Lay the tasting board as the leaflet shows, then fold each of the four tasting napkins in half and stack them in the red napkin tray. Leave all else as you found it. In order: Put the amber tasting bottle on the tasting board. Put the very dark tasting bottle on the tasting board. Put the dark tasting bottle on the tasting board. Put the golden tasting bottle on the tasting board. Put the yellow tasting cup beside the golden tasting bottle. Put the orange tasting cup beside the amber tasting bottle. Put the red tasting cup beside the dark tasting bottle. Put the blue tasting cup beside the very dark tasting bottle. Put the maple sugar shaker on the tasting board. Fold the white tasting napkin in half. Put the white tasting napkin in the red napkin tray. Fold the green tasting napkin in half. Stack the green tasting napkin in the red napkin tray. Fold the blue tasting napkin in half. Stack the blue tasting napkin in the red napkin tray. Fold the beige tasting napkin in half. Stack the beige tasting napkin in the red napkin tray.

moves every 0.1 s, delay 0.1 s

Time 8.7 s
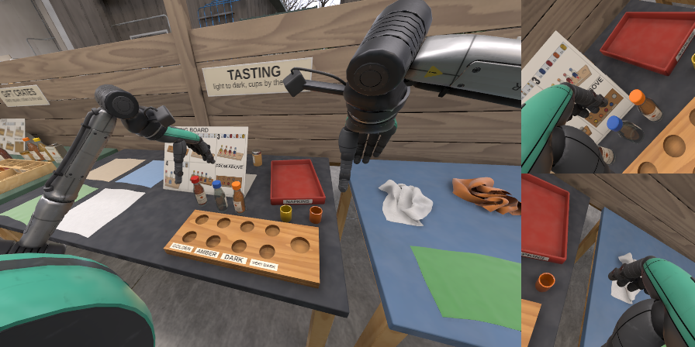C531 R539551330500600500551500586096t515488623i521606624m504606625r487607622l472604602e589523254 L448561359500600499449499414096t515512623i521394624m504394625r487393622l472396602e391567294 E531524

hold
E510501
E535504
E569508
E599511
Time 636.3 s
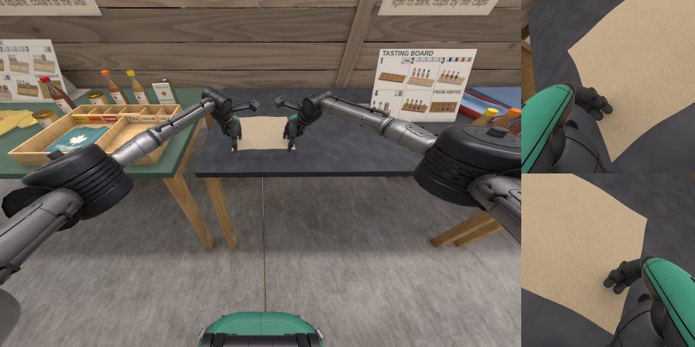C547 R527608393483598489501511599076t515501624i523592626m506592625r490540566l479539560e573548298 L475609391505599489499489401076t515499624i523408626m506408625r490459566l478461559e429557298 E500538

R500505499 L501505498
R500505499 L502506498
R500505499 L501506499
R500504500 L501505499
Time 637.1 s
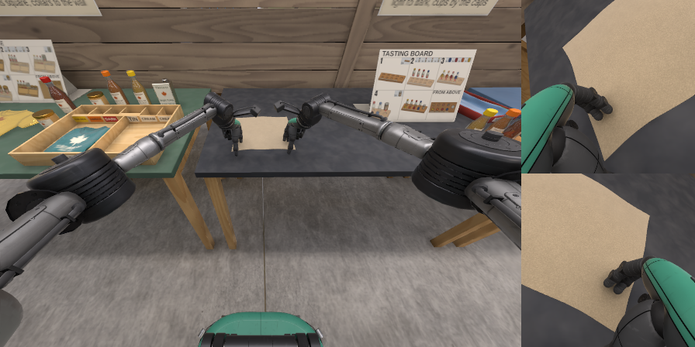C547 R527611393483598490501511599076t515501624i523592626m506592625r490540566l479539560e573549298 L476612390505599489499489401076t515499624i523408626m506408625r490459566l478461559e429558298 E500538

Rm500501501
hold
hold
R500505499 L500504499
R500505497m500502501 L500504497m500499501
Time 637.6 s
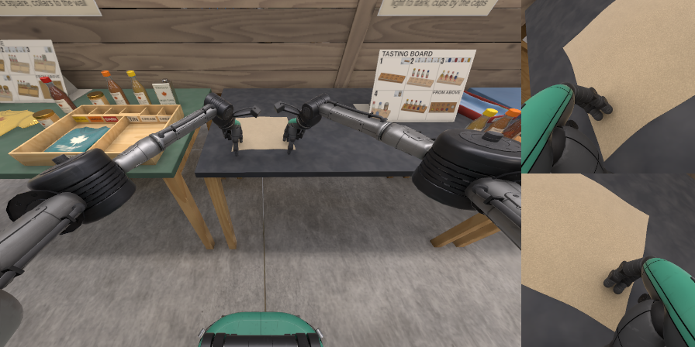C547 R527611393483598490501510599076t515501624i523592626m506592625r490540566l479539560e573549298 L476612391505599490499490401076t515499624i523408626m506408625r490459566l478461559e429559298 E500538

R500505495 L499504495
R500505493 L499504494
R500505491 L499504492
R500505490m500497502 L500504491m500504500
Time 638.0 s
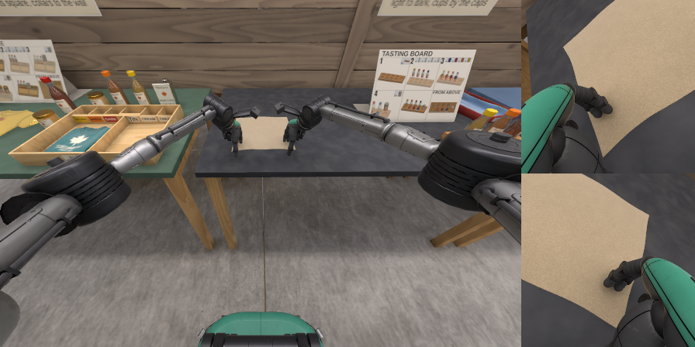C547 R527611391483598491501509600079t515501624i523592626m507597625r490540566l479539560e575549298 L476612389505599490499490400079t515499624i523408626m506403625r490459566l478461559e427559298 E500538

R500505488m500493502 L500504489m500507500
R500505487m500490501 L500504488m500510501
R500505485m499486501 L499504487m500511501
R500505485m499485501 L499504486m500511501
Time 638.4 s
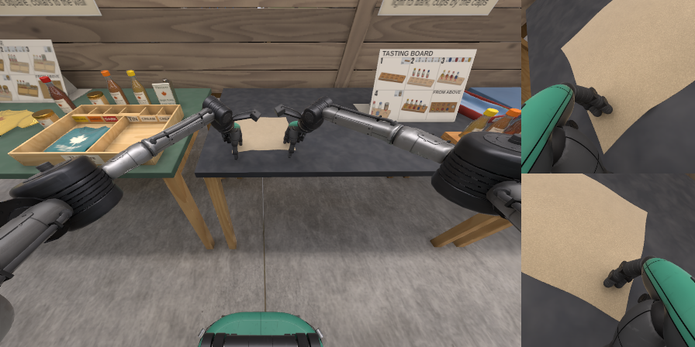C547 R527611387483598491501509600081t515501624i523592626m507601625r490540566l479539560e579549296 L476612385505599491499491400079t515499624i523408626m507402625r490459566l478461559e423560296 E500538

R500505485m498486500 L499504486m500511500
R500505484m498487500 L500504485m499511500
R501505484m499489500 L500504485m499510500
R501505484m499491500e511497495 L499504485
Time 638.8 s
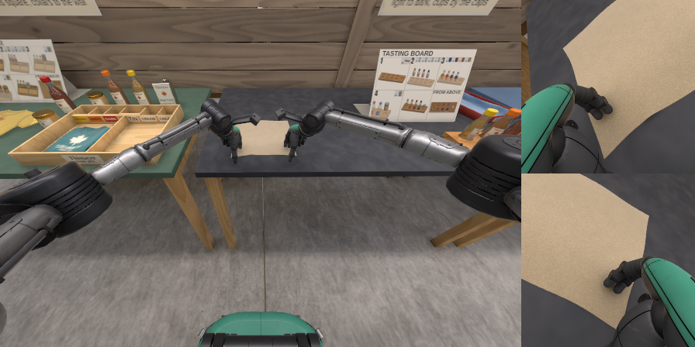C547 R526611381483598491501509600076t515501624i523592626m506592625r490540566l479539560e584549294 L476612379505599490499490400076t515499624i523408626m507408625r490459566l478461559e419562294 E500538

R501505483 L499503485
R500505483m499493500 L499503485e491500496
R500504484m499494500 L500504485e492499496
R500504484 L500504486m500505501
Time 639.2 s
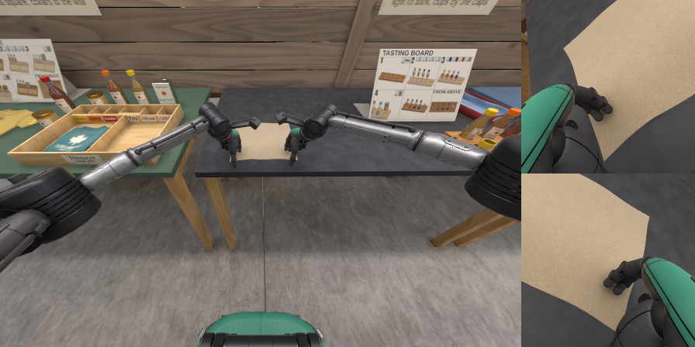C547 R526611375483598491501509600075t515501624i523592626m506590625r490540566l479539560e589548292 L476612374505599490499490400075t515499624i523408626m506410625r490459566l478461559e414563292 E500538

R501504485m500496500 L500504486
R501504485 L499504486m500504501
R501504486m500497501 L499504486
R500504486499500500500 L500505486499500500500m499505500
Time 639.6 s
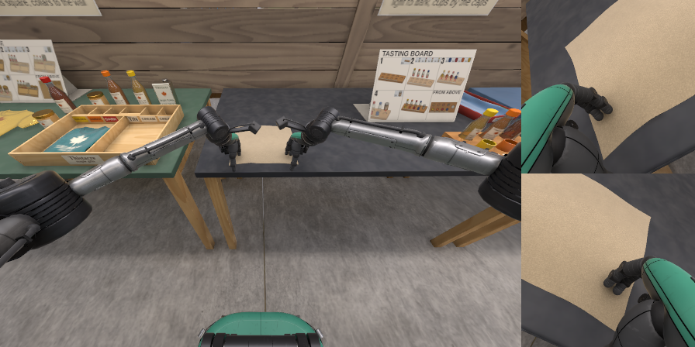C547 R527611370483598491501510600076t515501624i523592626m506590625r490540566l479539560e592547289 L476612369505599491499491400076t515499624i523408626m507408626r490459566l478461559e411563290 E500538

R500505486m499497501 L500505487
R500506486500500500500 L499505487500500500500
R500506486501500500500 L499505487501500500500
R500506486501500500500m499493500 L499505487501500500500
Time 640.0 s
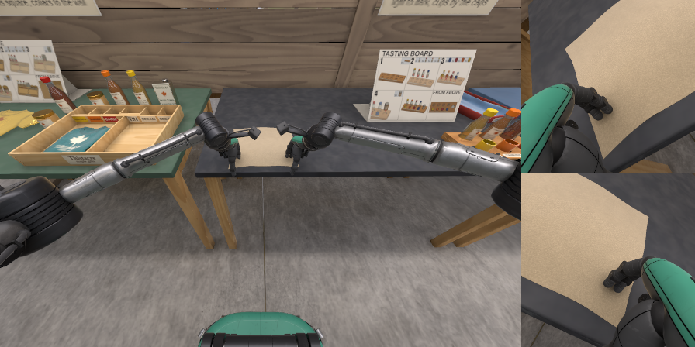C547 R526611366483598494501507600078t515501624i523592626m506595626r490540566l479539560e596548287 L476613364505600493499493400077t515499624i523408626m506407625r490459566l478461559e408564288 E500538

R500506488500500500500m499492500 L500505489500499500500
R500505490 L500505492500499500500
R501505494499500500500m499492500
hold
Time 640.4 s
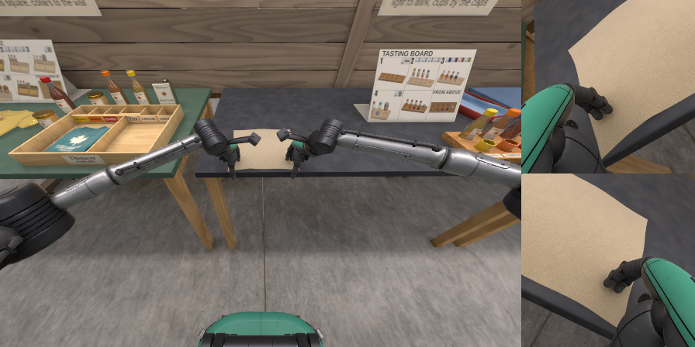C547 R526612362483598496501504600077t515501624i523592626m506594625r490540566l479539560e599548285 L476613361506600496499496400077t515499624i523408626m506407625r490459566l478461559e405565286 E500538

Lm500507500
Rm499492500
R500504497 L499504497
R500504495 L500504495
R500505493499500500500 L500504493499500500500
R501505490500500500500 L500505491500500500500
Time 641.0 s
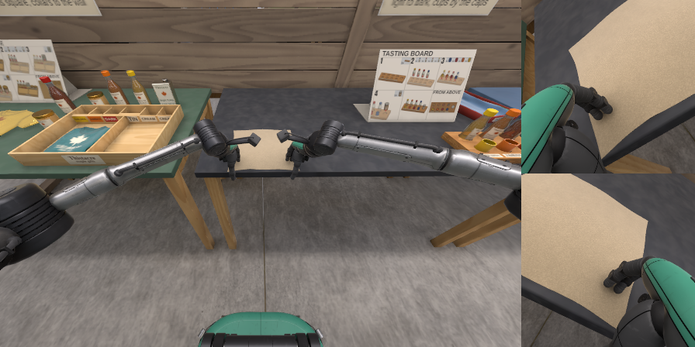C547 R526612361483598497501503600077t515501624i523592626m506592625r490540566l479539560e599548284 L476613361506600496499496400077t515499624i523408626m506407625r490459566l478461559e404565285 E500538

R501505488500500500500m500492501 L499505489501500500500
R500505487500501500500 L499505488m500507500
R500505487500500500500 L500505489500500500500
R500505487500500500500 L500505489501500500500
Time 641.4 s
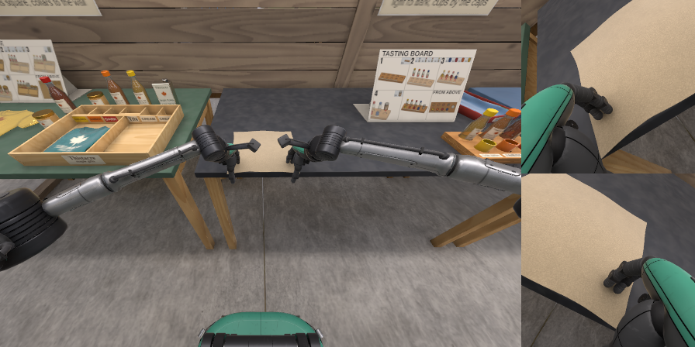C547 R526612358483599500501500600077t515501624i523592626m506592625r490540566l479539560e601549282 L475613358506600499499499400077t515499624i523408626m506407625r490459566l478461559e402566283 E500538

R501505488500500500500e506499495 L500505488m500508501
R500506487501500500500e505499496 L500504488500500500500
R500505487m499493500 L500505489500500500500e495499496
R500505489500500500500 L499505490500500500500
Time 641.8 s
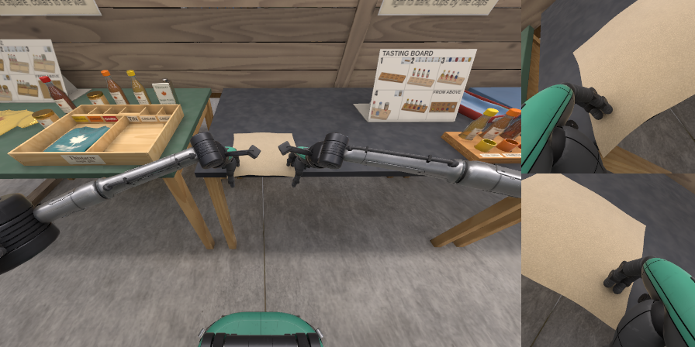C547 R526612354483598503500497600076t515501624i523592626m506592626r490540566l479539560e604549280 L476613354506600503499503400077t515499624i523408626m507407626r490459566l478461559e400567281 E500538

R501505492 L500505492
R500505494 L500505494499500500500m499509500
Rm500494500
Lm499509499
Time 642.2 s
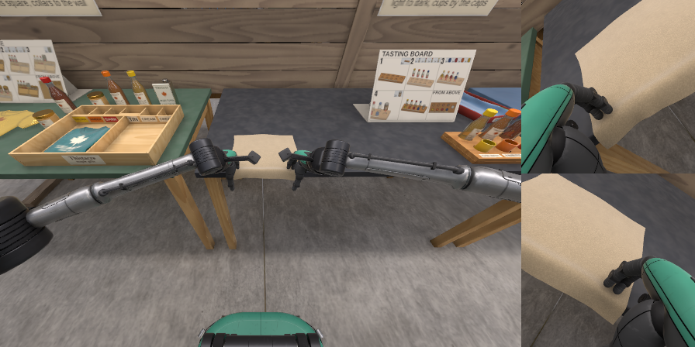C547 R526613351483598505500495600076t515501624i523592626m506592626r490540566l479539560e605549279 L476614351506600505499505400077t515499624i523408626m507407626r490459566l478461559e398567280 E500538

hold
L499504498
hold
Rm499494499
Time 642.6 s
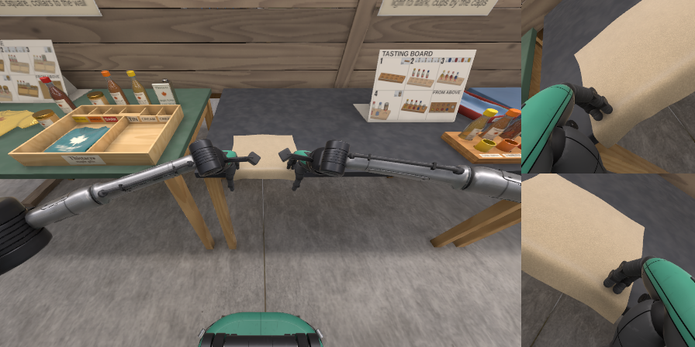C547 R526613351483598505500495600076t515501624i523592626m507592625r490540566l479539560e605549279 L475614351506600505499505400076t515499624i523408626m506409625r490459566l478461559e398567280 E500538

Rt500503500i500499500m499497500 L499503498t500497500i500502500m500505500
R500502496500501500500t500509500i500493500m500499500 L499501495500499500500t500491500i500507500m500502501
R500500494502501500500t500512500i500489500m500500501 L500499492502499500500t500488500i500511500m500501501
R501497492505500500500t500510500i500490500 L500496490505500500500t500494500i500505500m500501500
R501494493507500500500t500504500i500496500 L500494490508500500500t501493500m500507499r500500499
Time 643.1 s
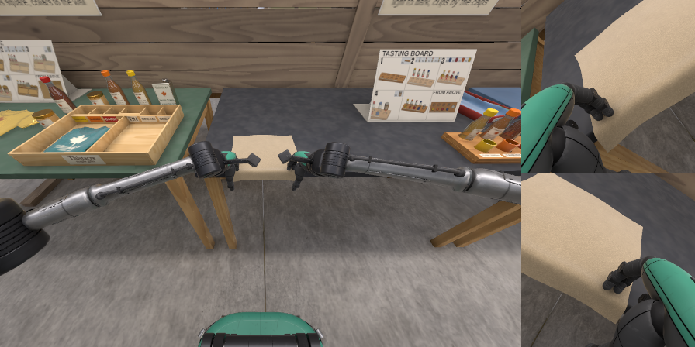C547 R526613350483598507501493600066t515509624i523585626m506593625r490540566l479539560e606549278 L475614349506600507499507400065t515492624i523415626m506409626r490459566l478461559e397567279 E500538

R500494495510500500500t500499500i500500499m500499500 L500494492510500500500t500499500i500502500m500502500r500501500
R500496497511500500500t501507499i500497499m500495499r500500499l500500499 L500496496511500500500t500497500i500504500m500505500
R500498499512500500500t500501500i500498500m500498500r501500500l501500500 L499498500512500500500i500504500m500505500
R501499501514500500500t500501500m500494500r501500500 L499499502513500500500m500505500
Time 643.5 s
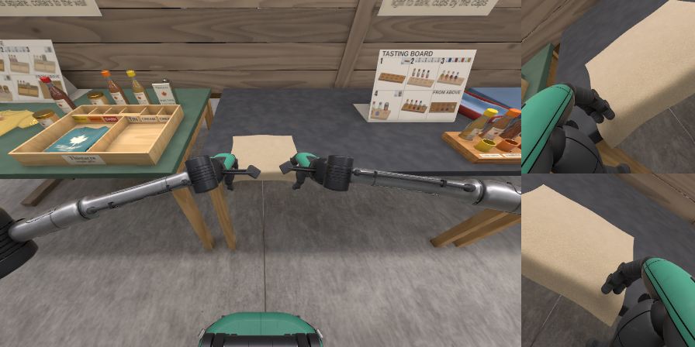C547 R526611348483596520501480598058t515513624i523581625m506591625r490540566l478539559e608551275 L475611347506598521499521402056t515487624i523418626m506413625r490460566l478461559e395568276 E500538

R501500501514500500500m500495500r500500501 L499499503514500500500m500505500r500499500
R500500501514500500500m500495500r499500500 L499500503514500500500t501491499i500505499r500499499l500500499e497505494
R500501500514500500500m500495500 L499501502514500500500t501500500i500501500r500499500l501500500
R500502499514500501500m500495500 L499501500514500500500t500502500
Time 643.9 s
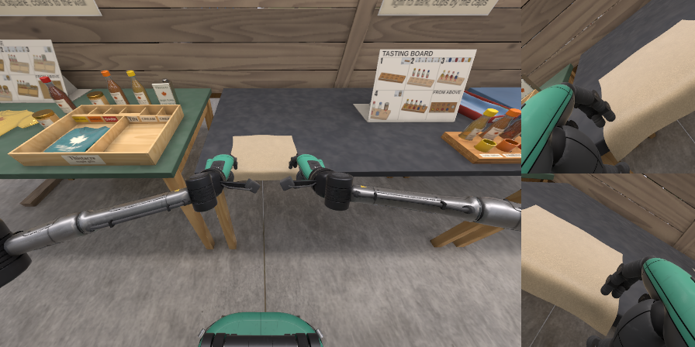C547 R527610350483590539500460592053t515514624i523579625m506584625r490540566l479539560e609555272 L475611349506592539499540408048t515484624i523421625m506420625r490460566l478461559e393570272 E500538

R500502498514500501500t500510499i500495499m500496499r500500499l500500499e500509496 L500502498514500500500l500500501
R500503496514500500500t500499500i501500500m500498500r501500500l499500500 L500503497514500500500
R500504496514500500500t500498500i500501500r500500501 L500505496514500500500
R500506495513500500500r500500501l500500501 L500506495514500500500
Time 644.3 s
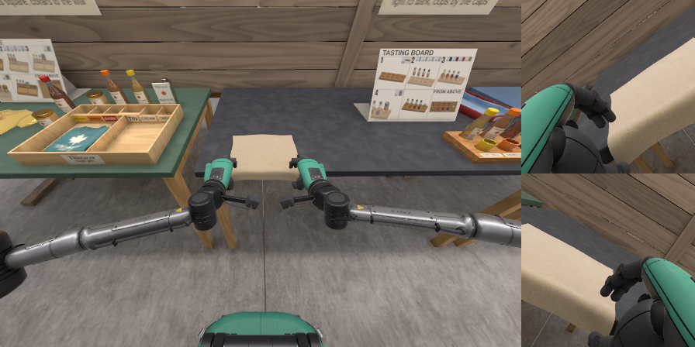C547 R527610349483580557501442582044t515519624i524577625m506580625r490540566l479539559e609559270 L475611349506582557499558418050t515486624i523421626m506420625r490459566l479461560e393574269 E500538

R500507495513500500500i500501500 L500507494514500500500e503509494
R500508495514500500500 L500508495514500500500e504508495
R500509496515501500500 L500508497514500500500
R500509497516500500500 L500509498515499500500
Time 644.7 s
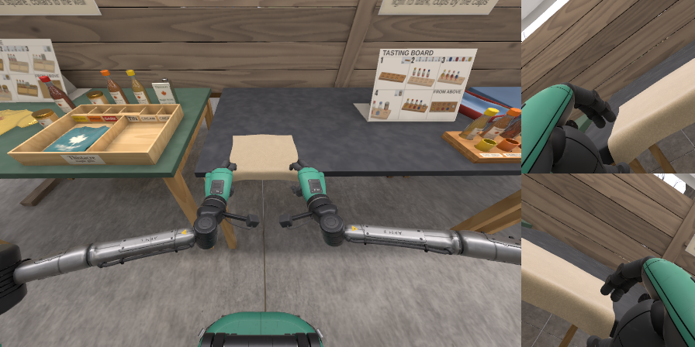C547 R527612348483568572500427569050t515515624i524579625m506579625r490540567l479539560e608565268 L475613347506568573499573432050t515486624i523421626m506420625r490459566l478461560e394578266 E500538

R500509499516500500500 L500510498516500499500
R500509499515500500500 L500510499515500500500
R500509499513500500500 L500509500513500500500
R500507500510500500500 L500507500510500500500
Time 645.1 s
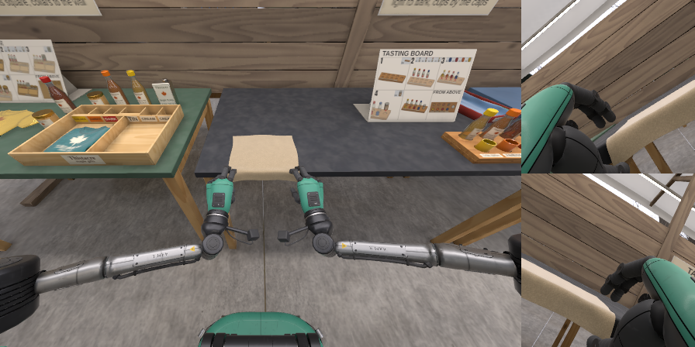C547 R527616348484550585500414550050t515515624i524579625m506579625r490540567l479539560e604572268 L475617347506550586500586449050t515486624i523421626m506420625r490459566l478461560e397583264 E500538

L500504499
R500501500 L500501500502500500500
hold
hold
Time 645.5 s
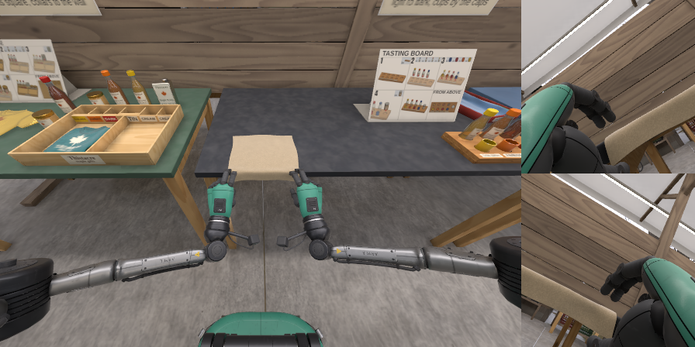C547 R527617348483542589500409542050t515515624i524579625m506579625r490540567l479539560e602575268 L475618347506542591500591458050t515486624i523421626m506420625r490459566l478461560e400585264 E500538

hold
hold
hold
L500499499
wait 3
R501501504 L499500504
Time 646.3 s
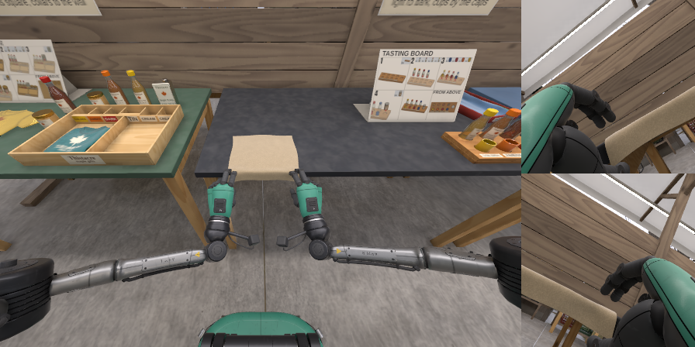C547 R527617348483542589500410543050t515515624i524579625m506579625r490540567l479539560e601575268 L475618347506542591500591458050t515486624i523421626m506420625r490459566l478461560e399585264 E500538

R502501508e497498505 L498501509
R502502512e496498507 L498502513
R501502514 L497502514
R501502514 L498501513
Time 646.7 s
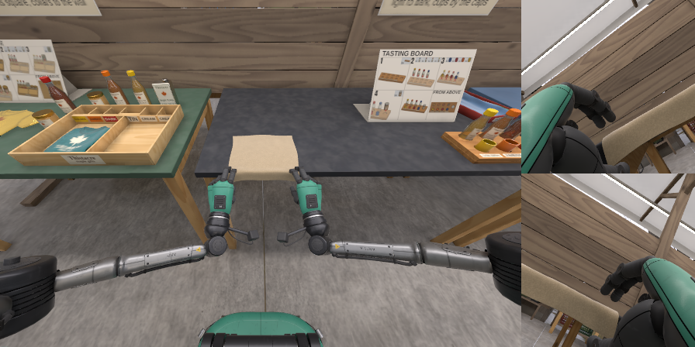C547 R527618352483542589500409542050t515515624i524579625m506579625r490540567l479539560e601574270 L474619351506542591500591458050t515486624i523421626m506420625r490459566l478461560e400585265 E500538

R501500512 L499499512
R500499510 L500499511e504497507
R500499508 L500499510
R500499506 L500499507
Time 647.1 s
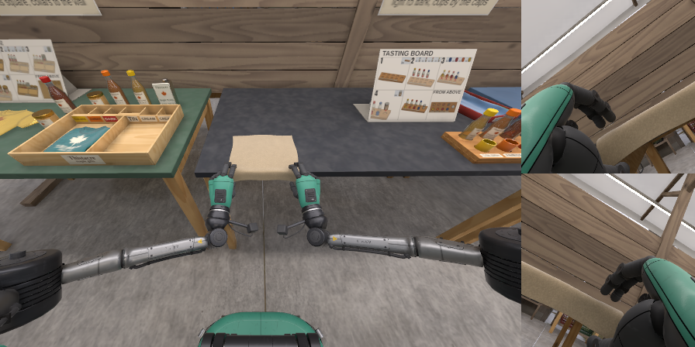C547 R527618357483542589500409543050t515515624i524579625m506579625r490540567l479539560e599575272 L474619357506542591500591458050t515486624i523421626m506420625r490459566l478461560e402585267 E500538

R500498503 L500498503
R500495501 L500496501
R500494500 L500494500
R500493499 L500493499
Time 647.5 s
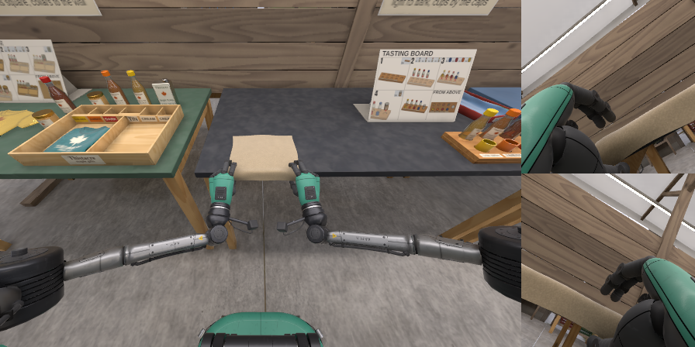C547 R528617358483542589500410543050t515515624i524579625m506579625r490540567l479539560e599574272 L474618358506542591500591458050t515486624i523421626m506420625r490459566l478461560e402584268 E500538

R500493499 L500493499
R500494499 L500494499
R500494499 L500494499
R500494499 L500494498
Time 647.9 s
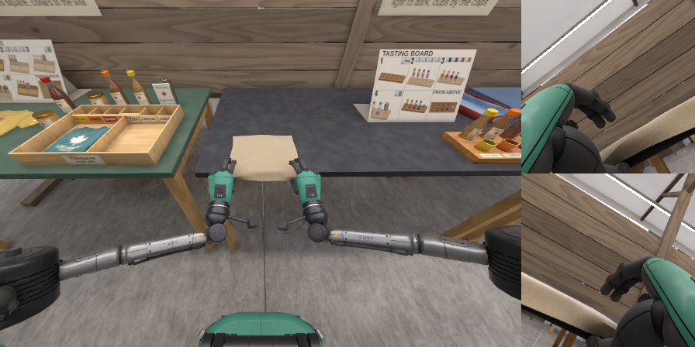C547 R528615358484542589500410543050t515515624i524579625m506579625r490540567l479539560e600573272 L474615358506542591500591458050t515486624i523421626m506420625r490459566l478461560e401583268 E500538

R500494498 L500494498
R500493497 L500494497
R500493498 L500493497
R500494498 L500493497
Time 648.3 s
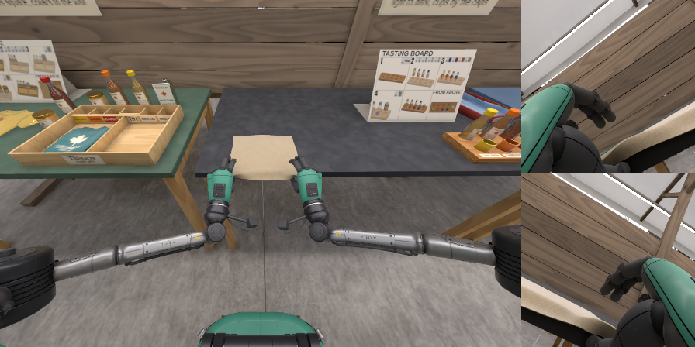C547 R528612357484542589500410543050t515515624i524579625m506579625r490540567l479539560e601572271 L474613357506542591500591458050t515486624i523421626m506420625r490459566l478461560e400583268 E500538

R500494498 L500494498
R500495499 L500495499
R500496499 L500496499
hold
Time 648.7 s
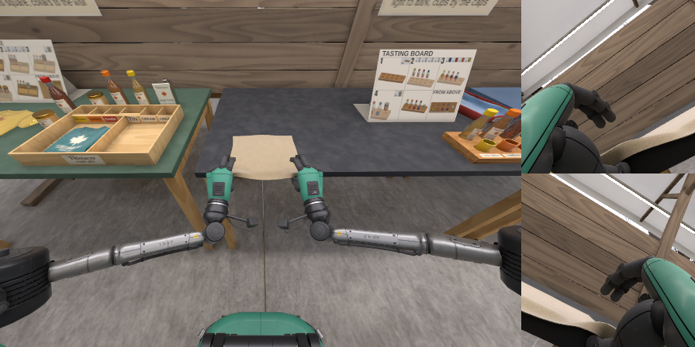C547 R528610356484542589500410543050t515515624i524579625m506579625r490540567l479539560e602571271 L474610356506542591500591458050t515486624i523421626m506420625r490459566l478461560e399582267 E500538

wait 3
R500500500
hold
L500499499
L500499498
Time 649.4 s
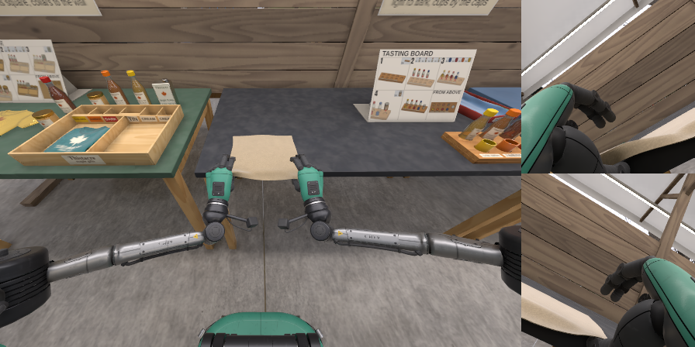C547 R528609356484542589500410543050t515515624i524579625m506579625r490540567l479539560e602571271 L474610356506542591500591458050t515486624i523421626m506420625r490459566l478461560e399582267 E500538

L500500497
L500500496
L500499495
L499499495
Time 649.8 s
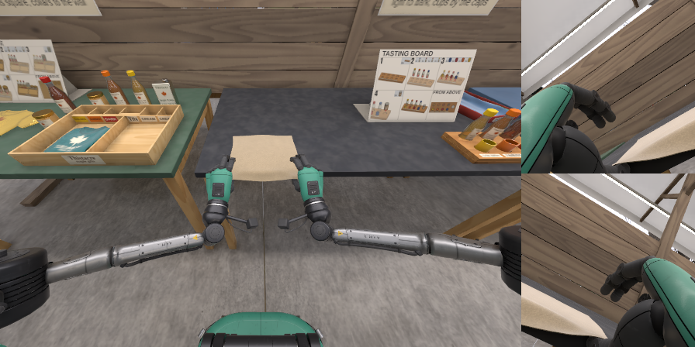C547 R528609356484542589500410543050t515515624i524579625m506579625r490540567l479539560e602571271 L474610355506542591500591458050t515486624i523421626m506420625r490459566l478461560e398582267 E500538

L500499496
L500499497
hold
L500500499
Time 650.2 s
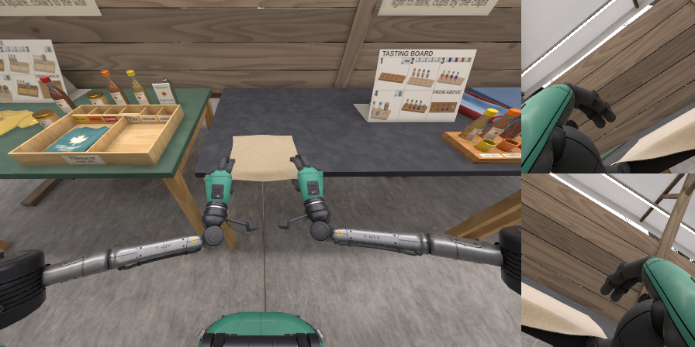C547 R528609356484542589500410543050t515515624i524579625m506579625r490540567l479539560e602571271 L474610353506542591500591458050t515486624i523421626m506420625r490459566l478461560e398582266 E500538

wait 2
L500500501
L500500502
L500500504
L500500504
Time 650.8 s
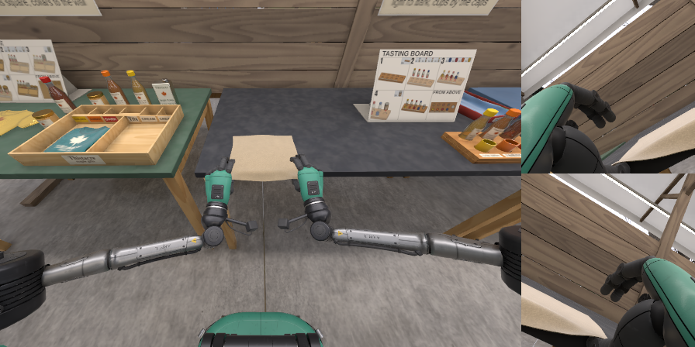C547 R528609356484542589500410543050t515515624i524579625m506579625r490540567l479539560e602571271 L474610353506542591500591458050t515486624i523421626m506420625r490459566l478461560e398582266 E500538

R500500501 L500499504
L500499504
L500500504
R500499500
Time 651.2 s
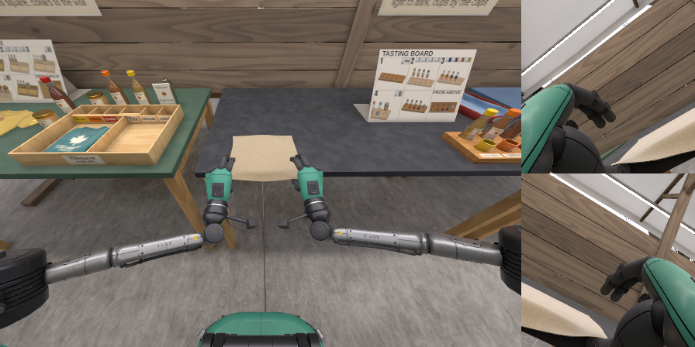C547 R528610356484542589500410543050t515515624i524579625m506579625r490540567l479539560e602571271 L474610355506542591500591458050t515486624i523421626m506420625r490459566l478461560e398582267 E500538

L500500501
hold
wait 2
R500501499t500505500i500495500m500495500 Lt500495500i500505500m500505500
L500501499
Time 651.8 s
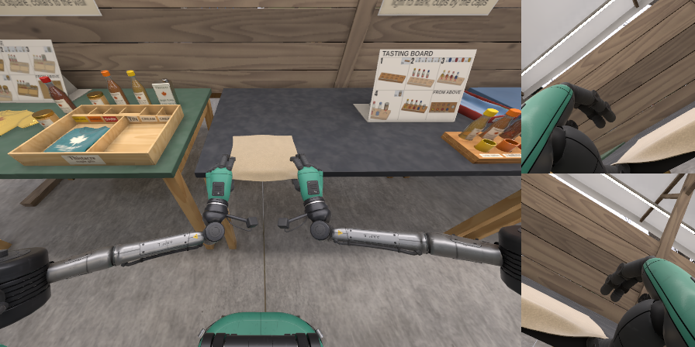C547 R528609357484542589500410543050t515515624i524579625m506579625r490540567l479539560e602571271 L474610356506542591500591458050t515486624i523421626m506420625r490459566l478461560e399582267 E500538

R500501499t500505500i500495500m500495500 L500502499t500495500i500505500m500505500
R500501499t500504500i500495500m500495500 Lt500496500i500506500m500505500
R500502499t500503500i500495500m500495500 L500501499t500496500i500506500m500505500
R500502499t500503500i500495500m500495500 L500502499t500496500i500506500m500505500
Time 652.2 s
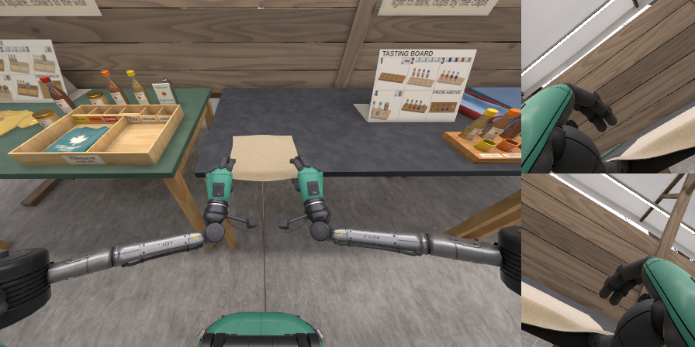C547 R528610356484542589500410543038t515520624i524573625m506573625r490540567l479539560e602571271 L474611356506542591500591458038t515480624i523428626m506427625r490459566l478461560e399582267 E500538

Rt500504500i500495500m500495500 Lt500496500i500506500m500505500
R500501500t500504500i500495500m500495500 L500501499t500496500i500506500m500505500e500498503
R500502500t500504500i500495500m500495500 L500501499t500496500i500506500m500505500
R500502499t500504500i500495500m500495500e499499503 L500501500t500496500i500506500m500505500
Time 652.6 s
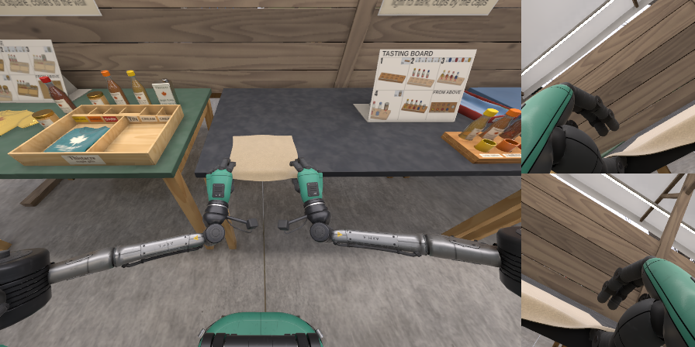C547 R528611356484542589500410543027t515524624i524566625m506567625r490540567l479539560e602572271 L474612355506542591500591458026t515476624i523436626m506433625r490459566l478461560e399582267 E500538

R500502499t500504500i500495500m500495500 L500503499t499496500i500506500m500505500
R500502499t500504500i500495500m500495500 L500503498t499495500i500506500m500505500
R500502498t500504500i500495500m500495500 L500503498t500495500i500507499m500505500
R500502498t500504500i500495500m500495500 L500503498t500495500i500507499m500505500
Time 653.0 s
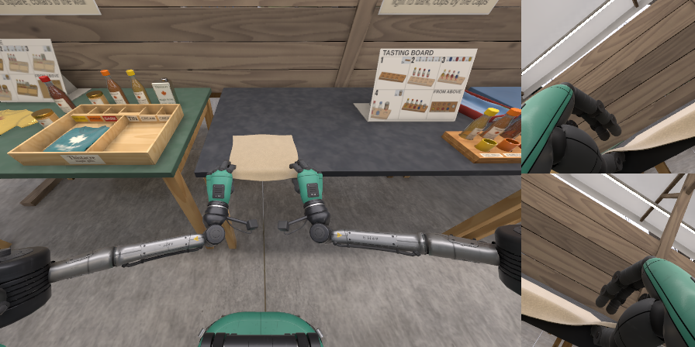C547 R528612355484542589500410543017t515529624i524560625m506560626r490540567l479539560e602571271 L474612355506542591500591458014t515471624i523443626m506440625r490459566l478461560e399582267 E500538

R500503498t500505500i500495500m500494500 L500503498t500495500i500506500m500505500
R500503498t500505500i500494500m500494500 L500502499t500495500i500505500m500505500
R500502499t499505500i500494500m500494500 L500501499t500495500i500504499m500505500
Rt499505500i500494499m500494499 Lt500495500m500505500
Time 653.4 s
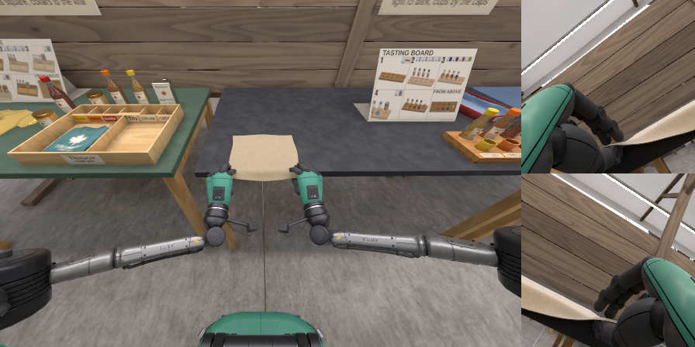C547 R528613355484542589500410543005t516534624i524554626m506553626r490540567l479539560e602572271 L474614354506542591500591458001t515465624i524450626m506446625r490459566l478461560e399583267 E500538

Rt500505500i500494499m500495500 L500500500t500494500m500505500
Rt500506500 Lt501492500m500505500
Rt500504499i499498500m500497499 Lt501493499i500501500m500501499
Rt501518494i497493497m499490495r500500498l500500498 Lt502483494i498506498m499507496r500500499l501500499
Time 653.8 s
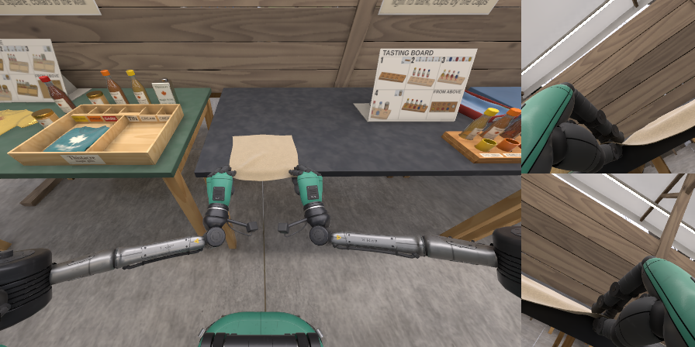C547 R528613355484542589500410543000t515535626i525549625m507550627r490540567l479539560e601572271 L474614354506542591500591458000t514463626i524453625m506450626r490459566l478461560e399583267 E500538

Rt503529488i495487494m498485491r500500497l501500497 Lt504471488i496511495m498513492r500500497l501500497
Rt504536483i493483492m497482489r500500497 Lt505465482i494516492m498517490
Rr500500497l501501497 Lt504466483r500500497l501500497
Ri492486494r500500497 Lr500500497l501500497
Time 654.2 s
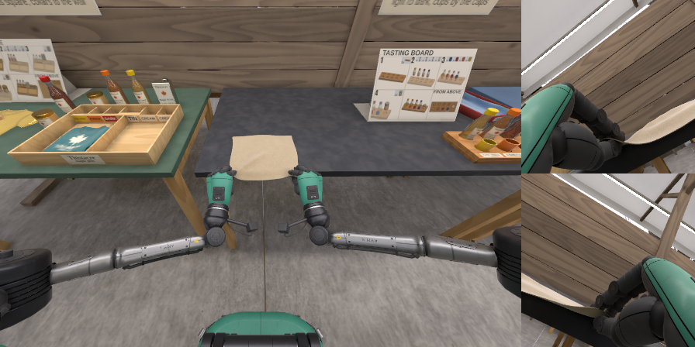C547 R528613355484542589500410543000t516539625i526547625m506548626r490540564l479539557e601572271 L474614354506542591500591458000t515460625i525453625m507451625r490459564l479461557e399583267 E500538

Rr500500497l500500498
Rr500500497l500500498 Lr500500497l500500498
Ri493486493l500500498 Ll500500498
R500498499r500501497l500501498 L501498499499500500500r500499497l500499498
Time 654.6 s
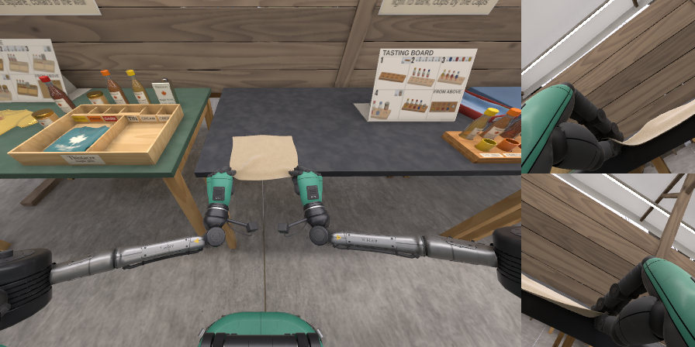C547 R528613355484542589500410543000t515539625i525547625m506547626r490540560l479540555e601572271 L474614354506542591500591458000t514459625i523452625m506452625r490460560l479461554e399583267 E500538

R499496498499500500500l500501498 L501495498l500499498
R499492496498500500500t504532484 L501492497498500500500r500499498
R499488495496500500500r499501498l500501499 L501488496496500500500r499499498l500499499
R499486494494500500500l500501499 L500485495494500500500
